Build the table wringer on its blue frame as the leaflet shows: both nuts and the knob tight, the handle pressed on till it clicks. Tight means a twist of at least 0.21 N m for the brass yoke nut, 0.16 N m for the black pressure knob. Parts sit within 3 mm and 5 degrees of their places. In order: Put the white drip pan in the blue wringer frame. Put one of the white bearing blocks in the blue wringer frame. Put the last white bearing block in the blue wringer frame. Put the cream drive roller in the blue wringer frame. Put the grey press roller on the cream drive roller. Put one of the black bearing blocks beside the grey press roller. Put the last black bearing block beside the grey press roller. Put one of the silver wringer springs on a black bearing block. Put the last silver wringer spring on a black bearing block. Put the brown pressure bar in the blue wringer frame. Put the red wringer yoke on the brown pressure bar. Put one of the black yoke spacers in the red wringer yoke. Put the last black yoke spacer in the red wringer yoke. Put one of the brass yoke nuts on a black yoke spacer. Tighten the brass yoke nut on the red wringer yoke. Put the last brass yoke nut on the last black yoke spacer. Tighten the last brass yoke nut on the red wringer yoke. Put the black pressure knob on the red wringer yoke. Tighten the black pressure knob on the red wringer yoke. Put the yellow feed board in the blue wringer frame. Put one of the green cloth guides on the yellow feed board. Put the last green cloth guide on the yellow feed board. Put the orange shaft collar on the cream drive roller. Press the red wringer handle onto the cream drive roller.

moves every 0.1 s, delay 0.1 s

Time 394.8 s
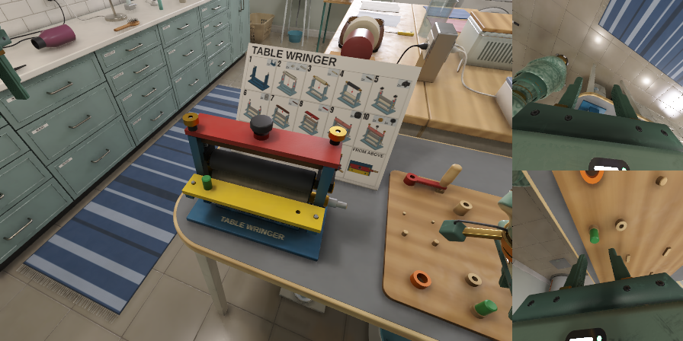C546 R603604280535593486537500593040e636529243 L400555339500600500507500600054e379516272 E507545

R500500499
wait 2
R498510500
R496520500
R496522500
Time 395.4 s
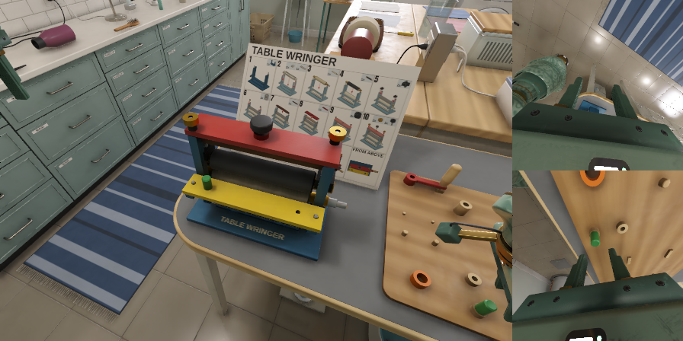C546 R602609280535592486537500593040e635531246 L400555339500600500507500600054e379516272 E507545

R498519500
R499514500500500501500
R499510500
R500506499
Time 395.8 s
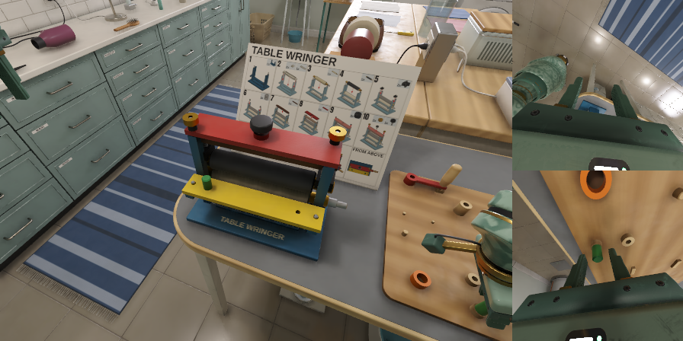C546 R601616280535593486537500593040e634534248 L400555339500600500507500600054e379516272 E507545

hold
hold
R500499500
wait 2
R500500500500500500460
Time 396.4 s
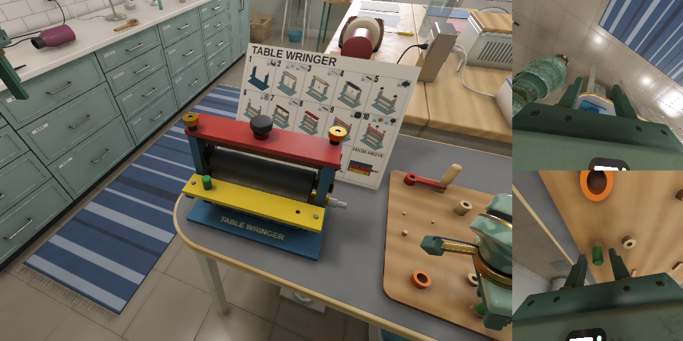C546 R602616280535593486537500593040e634534248 L400555339500600500507500600054e379516272 E507545

hold
hold
R500499499
hold
hold
